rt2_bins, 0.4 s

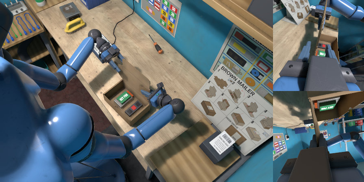R 527 -116 172, 3 90 -43, -100 3 0, 10. L 540 59 225, -3 -90 -43, -100 3 0, 50. Base. Camera 55 -467 1188, 38 33 -87, 66 -75 0

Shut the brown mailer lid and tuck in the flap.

0 128 128 128 128 128 128 255 139 196 107 128 128 128 66 128 128 128
